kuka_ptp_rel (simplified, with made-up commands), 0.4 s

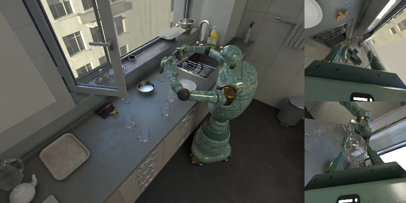R joints 85 51 -66 99 -43 38 -144, 547 -87 336, 28 96 -2, 23 -5 97, 68. L joints 101 26 -75 77 142 -61 112, 572 -28 329, 14 -89 -43, 72 -20 66, 78. Torso joints 358. Base. Camera 225 1237 1137, 27 -65 -71, -93 -36 -3

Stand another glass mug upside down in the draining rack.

R: PTP_REL {A1 0.00, A2 0.07, A3 -0.02, A4 0.26, A5 -0.18, A6 -0.30, A7 0.03}
R: GRIP(58.1)
L: PTP_REL {A1 0.00, A2 0.03, A3 -0.03, A4 0.12, A5 -0.13, A6 0.17, A7 0.06}
L: GRIP(92.3)
